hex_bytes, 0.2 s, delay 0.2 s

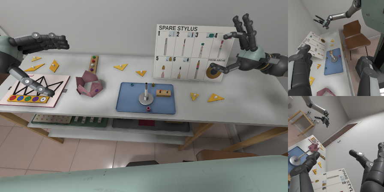R 271 275 378, -97 -20 12, 23 -84 48, 79, tips 0 -54 145, 23 102 129, 0 43 145, -23 102 129. L -247 242 264, 93 36 3, -13 40 -91, 126, tips 0 76 145, 23 -74 147, 0 -74 147, -23 -74 147. Camera 604, 0 83 56, 100 0 0

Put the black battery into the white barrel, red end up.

75378D8C985C8D64B19AC80083D7B28008008008007A97F9800800800800800800800800800000800800800800800800800800800800800800
